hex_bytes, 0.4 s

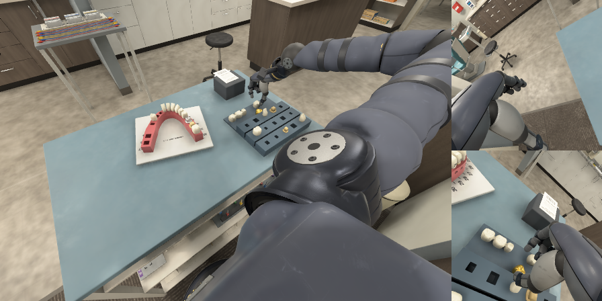R 122 443 607, 0 100 0, -58 0 81, 24, tips 15 20 124, 15 74 125, 6 44 74, -10 40 66, -21 39 59. L -470 253 -9, 0 100 0, 78 0 -62, 96, tips 15 12 123, 21 -106 124, 4 -106 125, -13 -107 122, -28 -104 102. Base. Head -52 52. Camera 564, 0 79 62, 100 0 0

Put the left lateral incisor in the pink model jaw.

66B6C39218067EA7BCC13800800800800800800800800800800800800800800800800800800800800800000800800800800800800800800800800800800800800800800800800800800
